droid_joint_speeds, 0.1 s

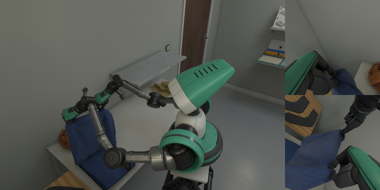R joints 66 17 -35 93 44 -95 -16, 563 -61 425, 27 -22 -94, 59 81 -1, 0, tips 9 43 122, 17 55 124, 6 45 63, -10 43 56, -22 42 51. L joints 73 14 -43 73 19 -89 69, 678 101 426, 28 -20 -94, -83 -53 -14, 0, tips 12 -35 124, 17 -50 125, 7 -45 63, -10 -43 56, -22 -41 51. Torso joints 377. Base. Camera -47 826 1170, 30 -79 -53, -94 -34 -2

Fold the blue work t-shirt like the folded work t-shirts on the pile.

[0.04, 0.08, 0.01, -0.18, 0.10, 0.20, -0.45, 1.00, 0.000, 0.000, 0.000, 0.000, 0.000, 0.000, 0.000, 0.000, 0.000, 0.000, 0.000, 0.000, 0.000, 0.000, 0.000, -0.01, -0.08, -0.05, -0.07, -0.19, 0.12, 0.22, 1.00, 0.000, 0.000, 0.000, 0.000, 0.000, 0.000, 0.000, 0.000, 0.000, 0.000, 0.000, 0.000, 0.000, 0.000, 0.000, 0.000, 0.000, 0.000, 0.00]
